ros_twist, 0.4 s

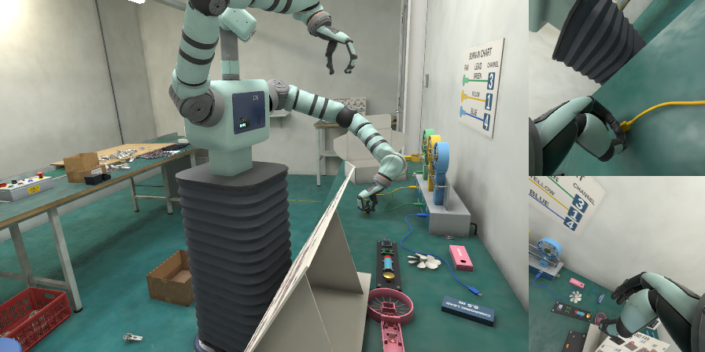R 431 -53 513, 0 0 -100, 99 -15 0, 35, tips 12 15 104, 18 63 106, 4 63 105. L 436 190 8, 7 -8 -99, 77 64 0, 0, tips 14 -33 94, 19 -31 83, 5 -38 54. Base. Camera 761 -918 485, -55 79 -27, 83 55 -7

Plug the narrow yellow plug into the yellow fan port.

right_twist: {linear: {x: -0.001, y: 0.000, z: 0.000}, angular: {x: 0.00, y: 0.00, z: 0.00}}
right_gripper: {position: 0.035}
right_thumb: {thumb_x: 0.000, thumb_y: 0.000, thumb_z: 0.000}
right_index: {index_x: 0.000, index_y: 0.000, index_z: 0.000}
right_middle: {middle_x: 0.000, middle_y: 0.000, middle_z: 0.000}
left_twist: {linear: {x: -0.001, y: 0.000, z: -0.012}, angular: {x: 0.00, y: 0.01, z: 0.00}}
left_gripper: {position: 0.000}
left_thumb: {thumb_x: -0.002, thumb_y: 0.011, thumb_z: 0.008}
left_index: {index_x: -0.001, index_y: -0.009, index_z: 0.005}
left_middle: {middle_x: 0.000, middle_y: 0.003, middle_z: 0.007}
cmd_vel: {linear: {x: 0.000, y: 0.000}, angular: {z: 0.000}}
